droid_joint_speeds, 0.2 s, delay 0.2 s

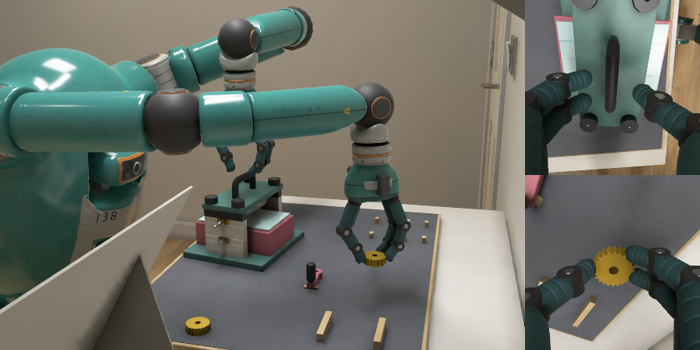R joints 116 21 -76 41 88 -90 2, 644 0 886, 6 -4 -100, 73 68 1, 26, tips 0 -23 145, 12 19 146, -12 22 146. L joints 125 64 -75 128 -69 88 -90, 361 101 978, 0 1 -100, -100 3 0, 36, tips 0 27 146, 12 -26 147, -12 -26 146. Torso joints 401. Base. Camera 898 -932 1285, -42 87 -27, 90 43 -2

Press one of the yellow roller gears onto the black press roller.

[-0.42, 0.70, 0.40, 1.18, 0.31, 0.24, 0.67, 0.91, 0.000, 0.014, -0.010, 0.000, -0.010, -0.005, 0.000, -0.014, -0.005, -0.01, 0.02, 0.00, 0.01, -0.01, 0.00, -0.01, 0.80, 0.000, -0.005, 0.000, 0.000, 0.000, 0.000, 0.000, 0.000, 0.000, 0.001, 0.000, 0.000, 0.00]
